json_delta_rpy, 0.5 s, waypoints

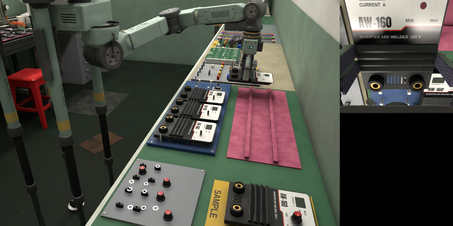R 745 209 889, -1 0 -100, 1 -100 0, 111. Base. Camera 735 -927 1264, -24 86 -45, 96 26 0

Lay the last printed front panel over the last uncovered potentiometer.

{"arm": {"position": {"x": -146.8, "y": 2.9, "z": -1.5}, "rotation": {"roll": -0.5, "pitch": 4.6, "yaw": -1.0}, "grip": 0.83}, "base": {"forward": -0.2, "left": 0.0, "turn_left": 0.0}}
